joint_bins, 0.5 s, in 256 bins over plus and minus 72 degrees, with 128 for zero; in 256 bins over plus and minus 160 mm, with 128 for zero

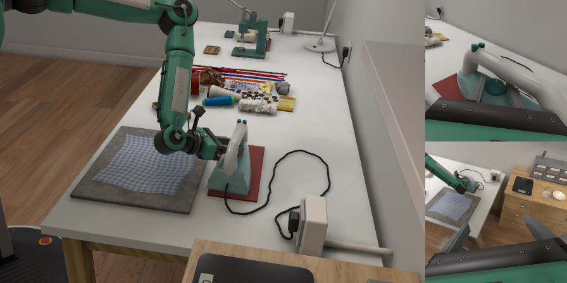R joints 55 28 -33 139 -114 91 10, 449 -35 461, 41 69 -60, 91 -37 20, 110. L joints 62 67 -111 97 9 -98 -40, 482 646 97, 23 93 -27, 97 -24 0, 40. Torso joints 695. Camera 1315 -102 759, -68 54 -50, 60 80 4

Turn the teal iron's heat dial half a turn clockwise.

128 128 128 128 128 128 128 255 127 142 120 138 93 154 127 70 128
